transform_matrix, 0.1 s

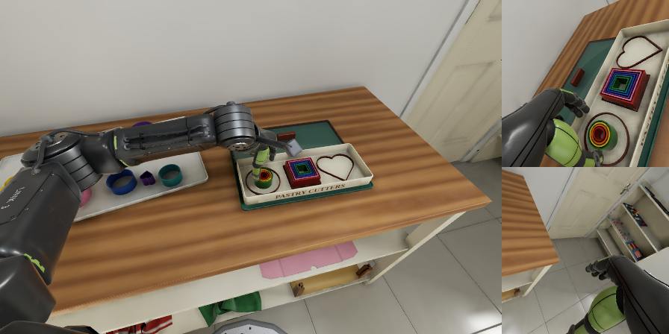R 329 -484 270, 1 0 -100, 87 -49 1, 96, tips 15 -12 123, 21 106 124, 4 106 125, -13 107 122, -28 104 102. L 499 50 72, 0 -1 -100, -97 26 0, 63, tips 15 -8 124, 23 -86 126, 6 -86 125, -10 -40 64, -22 -39 59. Base. Head 10 48. Camera 99 11 516, 66 12 -75, 17 -98 0
right matrix: 0.486 0.874 0.008 0.329 0.874 -0.486 0.000 -0.484 0.004 0.007 -1.000 0.270; gripper: 0.096; thumb: 0.015 -0.012 0.123; index: 0.021 0.106 0.124; middle: 0.004 0.106 0.125; ring: -0.013 0.107 0.122; little: -0.028 0.104 0.102
left matrix: -0.260 -0.966 0.002 0.499 -0.966 0.259 -0.009 0.050 0.008 -0.004 -1.000 0.072; gripper: 0.063; thumb: 0.015 -0.008 0.124; index: 0.023 -0.086 0.126; middle: 0.006 -0.086 0.125; ring: -0.010 -0.040 0.064; little: -0.022 -0.039 0.059
base: 0.000 0.000 0.000
head: 0.174 0.842

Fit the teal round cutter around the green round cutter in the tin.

right matrix: 0.486 0.874 0.009 0.329 0.874 -0.486 0.000 -0.484 0.004 0.008 -1.000 0.270
left matrix: -0.259 -0.966 0.000 0.499 -0.966 0.259 -0.008 0.059 0.008 -0.002 -1.000 0.086; gripper: 0.069; thumb: 0.015 -0.005 0.124; index: 0.023 -0.088 0.126; middle: 0.006 -0.089 0.125; ring: -0.010 -0.040 0.066; little: -0.021 -0.039 0.059
